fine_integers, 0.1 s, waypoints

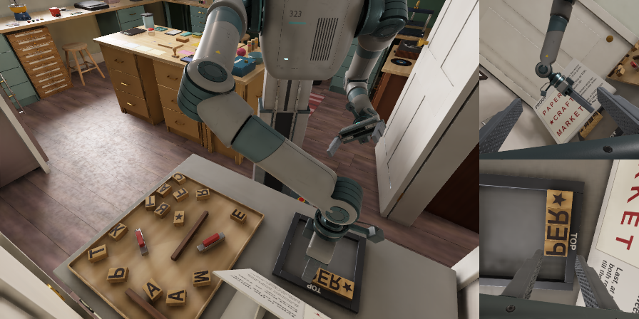R 666 -27 906, 1 -1 -100, 87 -49 1, 56. L 360 129 1059, 83 -54 15, -32 -67 -67, 128. Base. Camera 968 -223 1530, -75 1 -66, 0 100 2
66594,-2743,90587,27079,15747,51,5577,36013,12946,105894,-15573,12141,-22853,12800,0,0,0

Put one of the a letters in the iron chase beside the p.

65869,-8091,92472,28926,12100,38,5577,36029,12946,105891,-15581,12152,-22837,12800,3,-1,11
